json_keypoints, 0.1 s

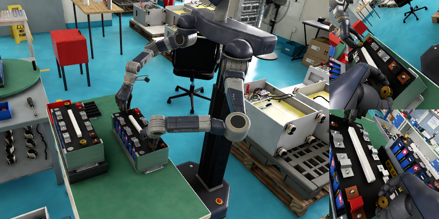R 454 -167 135, 0 2 -100, 77 64 1, 22, tips 14 27 125, 24 63 126, 6 65 126, -10 40 66, -22 39 59. L 449 169 133, 0 0 -100, 17 98 0, 23, tips 15 -28 124, 24 -66 125, 6 -66 125, -10 -41 66, -21 -39 59. Base. Camera 869 1010 962, -41 -73 -55, -89 46 6
{"right": {"points": [454.2, -168.5, 254.7, 438.2, -180.0, 134.5, 470.2, -153.2, 134.9], "thumb": [14.5, 27.4, 125.2], "index": [23.9, 63.4, 125.8], "middle": [6.4, 65.0, 125.8], "ring": [-10.0, 40.4, 65.9], "little": [-21.5, 39.1, 59.5]}, "left": {"points": [448.8, 168.4, 253.4, 452.7, 189.8, 133.5, 445.3, 147.6, 133.4], "thumb": [15.5, -27.9, 124.2], "index": [23.5, -65.6, 124.9], "middle": [5.9, -66.0, 124.9], "ring": [-9.6, -40.5, 65.7], "little": [-21.0, -39.4, 59.3]}, "base": [0.0, 0.0, 0.000]}

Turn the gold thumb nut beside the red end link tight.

{"right": {"points": [454.5, -167.7, 254.0, 444.7, -173.9, 133.9, 464.2, -157.7, 134.2], "thumb": [17.0, 50.5, 115.6], "index": [22.4, 56.0, 121.7], "middle": [5.4, 57.5, 120.7], "ring": [-9.9, 40.4, 62.9], "little": [-20.5, 39.1, 56.5]}, "left": {"points": [449.0, 167.7, 253.6, 451.4, 180.4, 133.6, 446.8, 155.6, 133.5], "thumb": [17.5, -50.9, 116.2], "index": [22.1, -56.4, 121.9], "middle": [5.8, -57.3, 120.8], "ring": [-9.6, -40.5, 63.2], "little": [-21.0, -39.3, 56.7]}, "base": [0.0, 0.1, 0.000]}
